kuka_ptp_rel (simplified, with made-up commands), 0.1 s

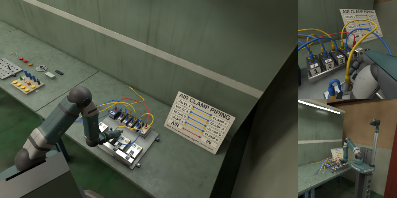R joints 80 48 136 -61 56, 177 -469 72, 57 -39 -72, -52 -85 5, 12, tips 17 27 105, 18 64 108, 6 44 74. Torso joints 700. Base. Camera -521 -116 1156, 54 -48 -70, -60 -80 9

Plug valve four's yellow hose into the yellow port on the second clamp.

GRIP(8.7)
SET_thumb({thumb_x 0.4, thumb_y 1.9, thumb_z 0.0})
SET_index({index_x 0.6, index_y -1.7, index_z 0.1})
